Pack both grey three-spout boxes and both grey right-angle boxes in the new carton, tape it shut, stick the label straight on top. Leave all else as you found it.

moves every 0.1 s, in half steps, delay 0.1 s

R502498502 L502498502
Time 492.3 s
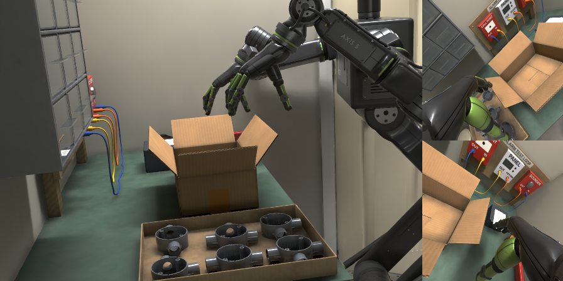C514 R508566609500600500400500509096t515488623i521606624m504606625r487607622l472604602e538543680 L523547510500600500599500490096t515512623i521394624m504394625r487393622l472396602e603545489

hold
R501498504 B500501500
R501498508 B500502501
R501498510 B499503501
R503498510 B499504501
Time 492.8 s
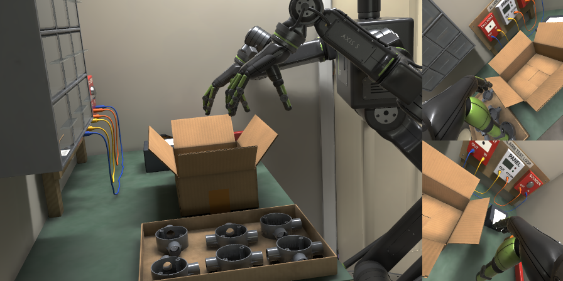C514 R508566609500600500400500509096t515488623i521606624m504606625r487607622l472604602e538543680 L523547510500600500599500490096t515512623i521394624m504394625r487393622l472396602e603545489

R502496512 B499505501
R502496516 B499506502
R499498520500502500500 L502496502 B499507502
R499498520 B499507502
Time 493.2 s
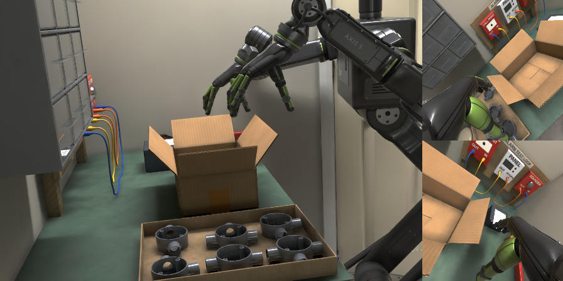C514 R508566609500600500400500509096t515488623i521606624m504606625r487607622l472604602e539543680 L524547507500600500600500490096t515512623i521394624m504394625r487393622l472396602e604545486

R501498522 B498508502
R501498524 B498509503
R501498526500502500500 B498510503
R500498528 B498511503
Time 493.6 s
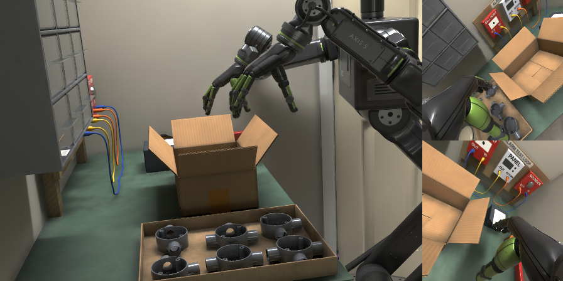C514 R508566609500600500400500509096t515488623i521606624m504606625r487607622l472604602e539543680 L525547502500600500600500491096t515512623i521394624m504394625r487393622l472396602e605545483

R500498532 B498512503
R498498532 B498512503
R498498532500502500500e505506521 B497512504
R499498536e507510523 B497513504
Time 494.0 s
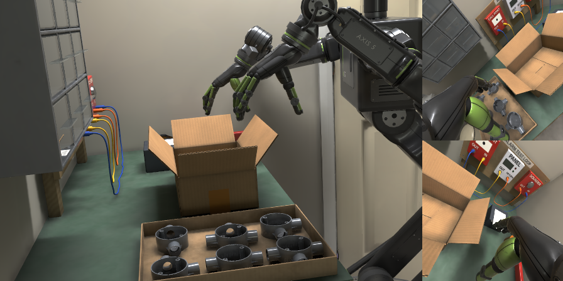C514 R508566609500600500400500509096t515488623i521606624m504606625r487607622l472604602e540543680 L527547496500600500600500492096t515512623i521394624m504394625r487393622l472396602e607545477

R501498536500502502500 B497514504
R499498538 B497515504
R497498538500502500500 B497515504
R499498538 B497515504
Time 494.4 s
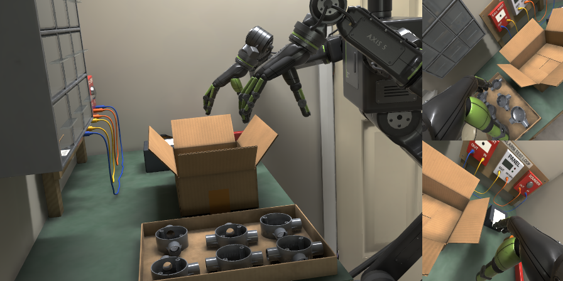C514 R508566609499600500400499509096t515488623i521606624m504606625r487607622l472604602e542545679 L529547489500600500600500493096t515512623i521394624m504394625r487393622l472396602e609545471

R499498540500502500500 B497515504
R499498542500502500500 B497516505
R498498544500502500500 B497516505
R499498542500502500500 B497517505
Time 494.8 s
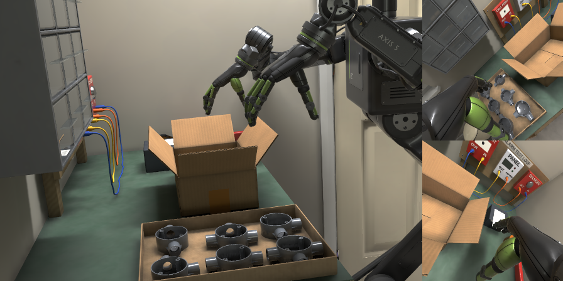C514 R508566609500600500400500509096t515488623i521606624m504606625r487607622l472604602e544545679 L532547481500600500600500495096t515512623i521394624m504394625r487393622l472396602e612545464

R499498542500502500500e514506530 B497517504
R498498544500502500500 B497517504
R498498544500502500500 B497516505
R498496546500502500500 B497517505
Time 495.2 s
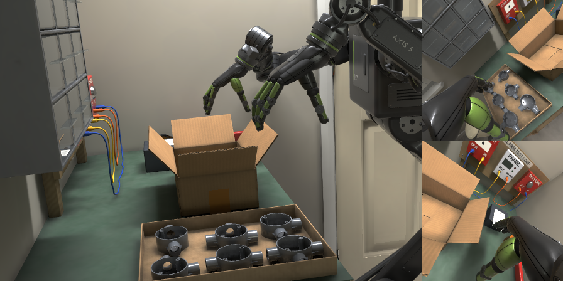C514 R508566609500600500400499509096t515488623i521606624m504606625r487607622l472604602e547546678 L534547472500600500600500496096t515512623i521394624m504394625r487393622l472396602e615546456

R499498542500502500500 B497517505
R499498542 B497517505
R499498542500502500500 B497516505
R499498542500502500500 B497516504
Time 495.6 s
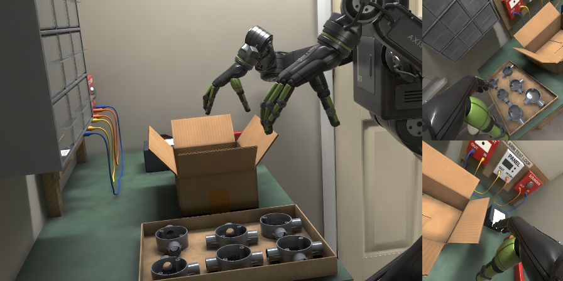C514 R508566609500600500400500509096t515488623i521606624m504606625r487607622l472604602e551545677 L537547463500600500600500498096t515512623i521394624m504394625r487393622l472396602e618546449

R499498542500502500500 B497516504
R499498540500502500500 B497515504
R499498538500502500500 B497515504
R499498538 B497515504
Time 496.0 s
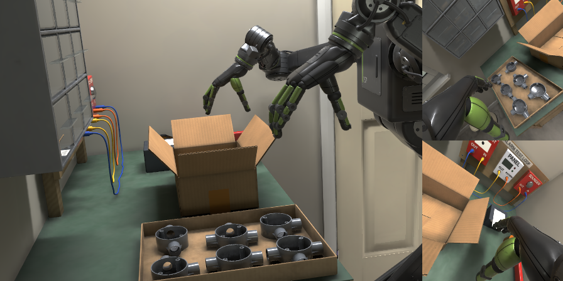C514 R508566609500600500400500509096t515488623i521606624m504606625r487607622l472604602e556545676 L540547455500600500600500499096t515512623i521394624m504394625r487393622l472396602e621546442

R499498538500502500500 B497514504
R499498536e520506521 B497513504
R499498536 B497513504
R500500534500502500500 B498513504
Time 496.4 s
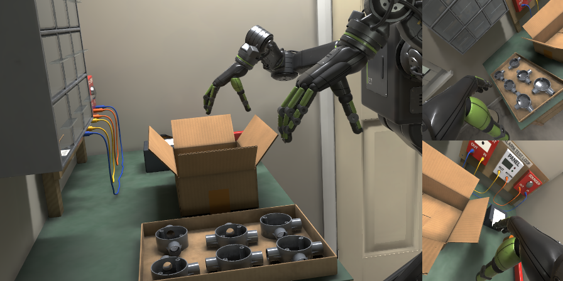C514 R508566609500600500400500509096t515488623i521606624m504606625r487607622l472604602e560545674 L543547448500600500600500500096t515512623i521394624m504394625r487393622l472396602e624546435

R498498530 B498512503
R498498528 B498511503
R498498528500502502500 B498510503
R500498528 B498510503
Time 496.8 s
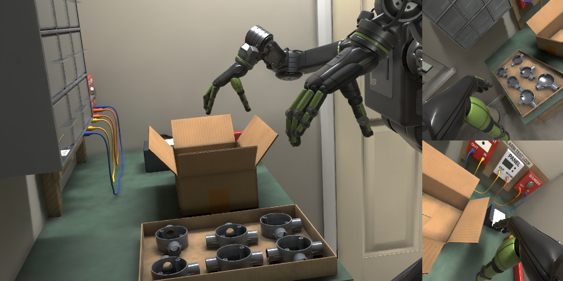C514 R508566609500600500400500509096t515488623i521606624m504606625r487607622l472604602e564545673 L545547441500600500600500501096t515512623i521394624m504394625r487393622l472396602e626546430

R501500524 B498509503
R499500520 B499508502
R500498518 B499507502
R499498520500502500500 B499506502
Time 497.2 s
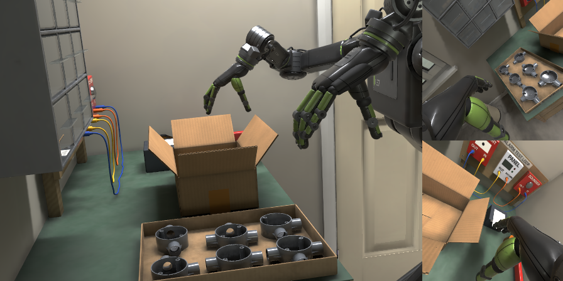C514 R508566609499600500400499509096t515488623i521606624m504606625r487607622l472604602e567544671 L547547437500600500600500502096t515512623i521394624m504394625r487393622l472396602e628546426

R500498516 B499505502
R500498512 B499504501
R501498510 B499504501
R501498508
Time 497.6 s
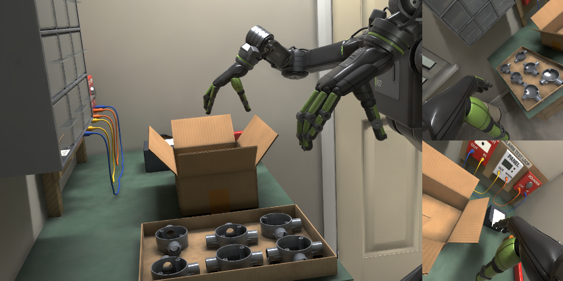C514 R508566609499600500400499509096t515488623i521606624m504606625r487607622l472604602e569544670 L548547435500600500600500502096t515512623i521394624m504394625r487393622l472396602e629546424

R501500506 B500502500
hold
hold
L502498502
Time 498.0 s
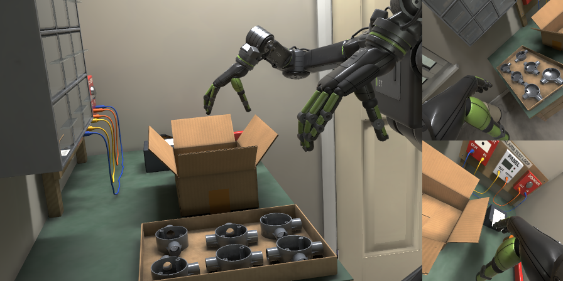C514 R508566609499600501400499509096t515488623i521606624m504606625r487607622l472604602e570544670 L548547434500600500600500502096t515512623i521394624m504394625r487393622l472396602e629546423

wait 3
Li501500500r500508501l500501501
Li502500500m501500500r500538496l502520507
Lm502500500r502562471l505552498
Lr503551451l507561471
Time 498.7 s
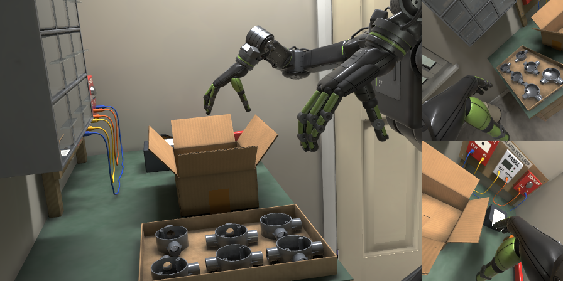C514 R508566609499600500400499509096t515488623i521606624m504606625r487607622l472604602e570544670 L548547434500600500600500502096t515512623i522395624m504394625r487409622l472402605e630546423

Li501500500r503524453l505539452
Lr501504474l502512465
Ll500499484
hold
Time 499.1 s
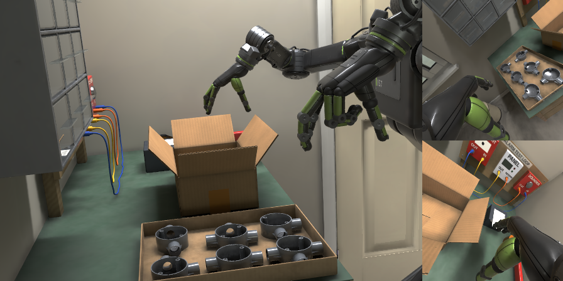C514 R508566609499600500400499509096t515488623i521606624m504606625r487607622l472604602e570544670 L548547434500600500600500502096t515512623i524395624m506394625r490460569l479462565e630546423

R500494512t500511501i500489501m500488500r500488500l500491504 Lt500489501i500515501m500512500l500499497
R500484530 Lt500488501
R500474550t500513501i500487500m500488500r500489500l500494503 Lt500487501i500512500m500512500
R498468564t500512500i500489500m500488500r500489500l501492503 Lt500488500i500511500m500512500
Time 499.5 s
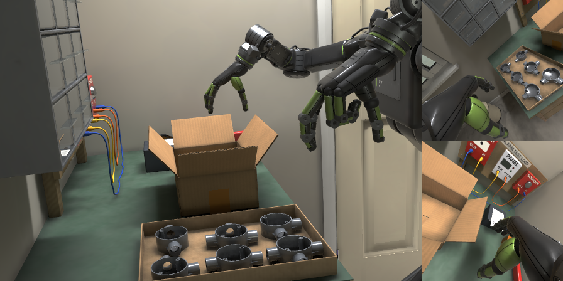C514 R508565612499600501400499509084t515497624i521596626m504597625r488597622l472597606e571543672 L548547434500600500600500502083t515503624i524408626m506403625r490460566l478461560e630546423

R497464572t500512500i500488500m500488500r500488500l501486503 Lt500488500i500512500m500512500
R496462574t500507500i500495500m500493500r500493500l500491502 Lt500489500i500511500m500512500
R497466566t500511500i500494500r500494500l500494500 Lt500489500i500512500m500512500
R499472554t500503500m500496500r500496500 Lt500490500i500505500m500512500
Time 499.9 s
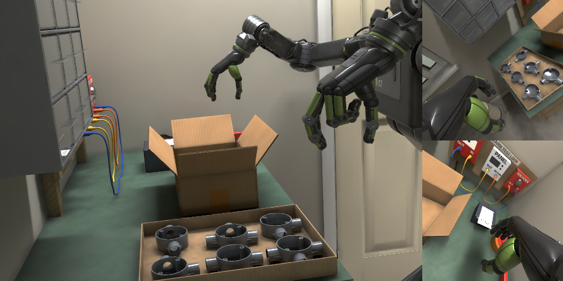C514 R507558627499600500400499509058t515510625i521583625m504583625r488584622l473584609e579539678 L548547434500600500600500502054t515489624i524421626m506418625r490460566l478461560e630546423

R499480538i500498500m500498500l500498500 Lt500491500i500505500m500505500
Rt501518497i500489499m500492499 Lt500497500m501504500
Rt500500499i500499500m500499500 Lt500501500i500501500m501501500
R500500500t500496500i500502500 Lt500494499i500504499m500505499r500500499l501500499
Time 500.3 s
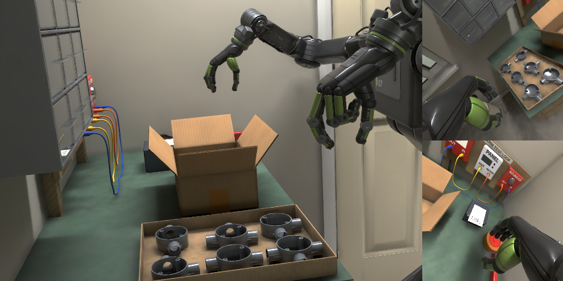C514 R507553635499600500400499509045t515518624i521577625m504579625r488580622l472582609e583537680 L548547434500600500600500502035t515478625i524429626m506428625r490460566l478461560e630546423

Rm500502500 Lt500499500i500501500m500501500l501500500
Lt500493499i500503499m500503499l500500499
Lt500501500i500499500m500498500l500500501
L502496502
hold
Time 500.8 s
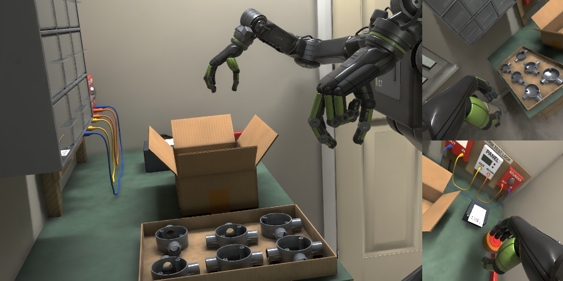C514 R507554635499600500400499509050t515515624i521579625m504579625r488580622l472582609e583537680 L548547434500600500600500502028t515474624i524432625m506432625r490460566l479461559e630546423

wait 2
R502498500
R502500498498500500500
R503502494496498499500
R506504489492498497500
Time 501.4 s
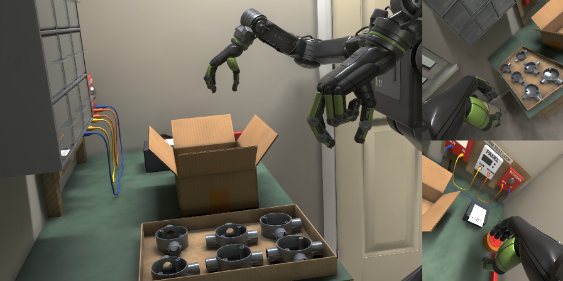C514 R507554634500600500400500509050t515515624i521579625m504579625r488580622l472582609e583537680 L548547434500600500600500502032t515477624i524430625m506430625r490460566l479461560e629546423

R508504485488498496500
R509506479487496494500e504496502
R511508475483494494500e506494503
R514510472479496491500e506498503
